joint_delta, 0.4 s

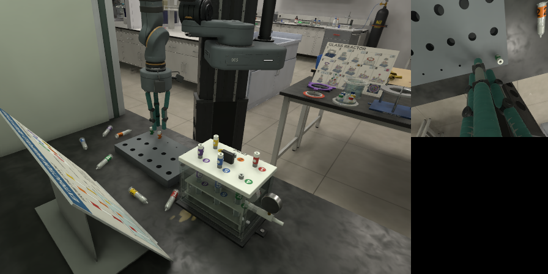R joints 97 -59 47 138 0 -5 -14, 240 -308 84, 0 0 -100, -36 -93 0, 23. Torso joints 866. Camera 1062 -300 485, -86 17 -48, 17 98 5

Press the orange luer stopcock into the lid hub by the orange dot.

R503495527491515480497500
